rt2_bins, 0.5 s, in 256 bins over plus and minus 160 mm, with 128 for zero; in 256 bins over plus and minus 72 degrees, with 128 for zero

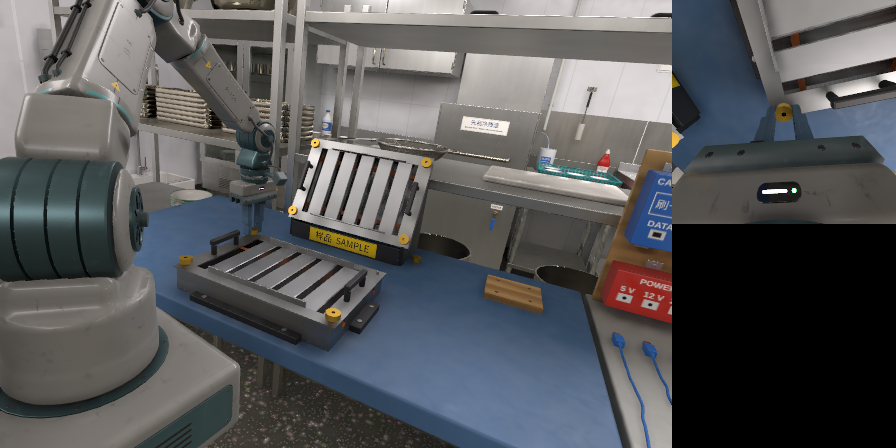R 531 249 888, 0 0 -100, -100 -2 0, 23. Base. Camera -78 -400 1221, 79 53 -32, 58 -81 11

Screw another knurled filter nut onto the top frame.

0 128 128 128 128 128 23 255 128 128 128
